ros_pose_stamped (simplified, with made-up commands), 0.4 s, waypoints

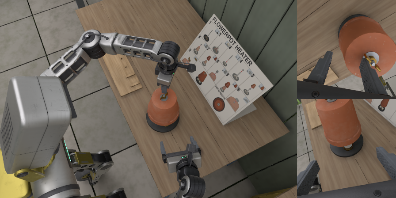R 468 -96 198, 21 79 -57, 97 -26 0, 104. L 534 127 233, 0 0 -100, -70 -71 0, 50. Base. Camera 290 -290 1079, 16 41 -90, 91 -42 -3
right_pose: {position: {x: 0.4677, y: -0.0960, z: 0.1982}, orientation: {x: -0.704, y: -0.540, z: -0.366, w: 0.281}}
right_gripper: {position: 0.1035}
left_pose: {position: {x: 0.5336, y: 0.1273, z: 0.2329}, orientation: {x: 0.926, y: -0.378, z: 0.000, w: 0.002}}
left_gripper: {position: 0.0502}
base: {forward: 0.0000, left: 0.0000, turn_left: 0.000}

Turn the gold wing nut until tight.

right_pose: {position: {x: 0.4680, y: -0.0962, z: 0.1981}, orientation: {x: -0.703, y: -0.540, z: -0.366, w: 0.281}}
left_pose: {position: {x: 0.5417, y: 0.0955, z: 0.2325}, orientation: {x: 0.923, y: -0.385, z: 0.001, w: 0.000}}
left_gripper: {position: 0.0499}
base: {forward: -0.0001, left: -0.0001, turn_left: 0.000}
